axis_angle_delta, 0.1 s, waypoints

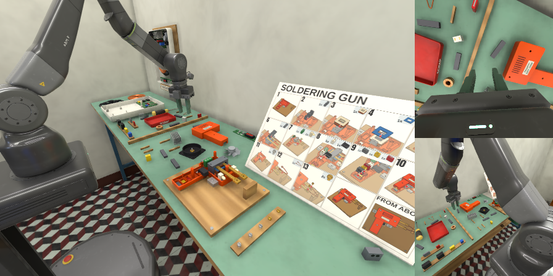R 614 79 96, 9 4 -100, 45 -89 1, 36. Base. Camera 191 -701 402, 51 72 -47, 80 -60 -5

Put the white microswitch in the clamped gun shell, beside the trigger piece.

position: 3.8 9.0 -2.0; rotation: -0.23 0.47 0.85 7.9
base: 0.0 0.0 0.0
